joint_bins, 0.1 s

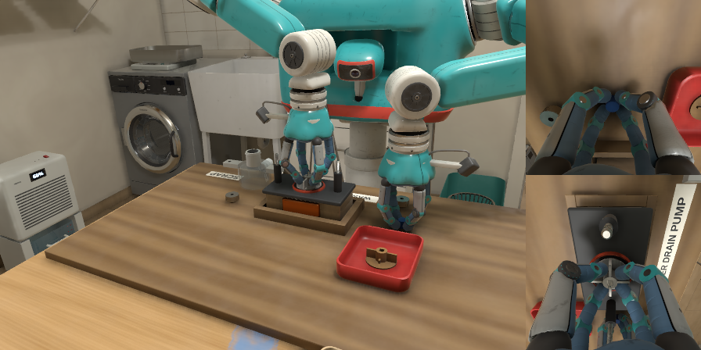R joints 109 19 -104 79 -66 64 119, 453 16 85, 1 -1 -100, -70 72 -1, 16, tips 0 -18 121, 12 0 121, 0 12 121, -17 0 121. L joints 74 49 -76 102 -98 82 112, 449 180 29, -1 0 -100, 72 69 0, 14, tips 0 12 124, 13 0 125, 0 -15 124, -13 0 124. Torso joints 417. Base. Camera 1098 285 383, -80 -45 -38, -47 88 -7

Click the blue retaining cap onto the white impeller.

132 132 130 131 130 131 128 32 128 129 128 128 128 128 128 128 128 128 128 128 128 128 128 128 128 128 128 0 128 125 125 121 128 123 128 135 124 135 128 123 128 128 128 128
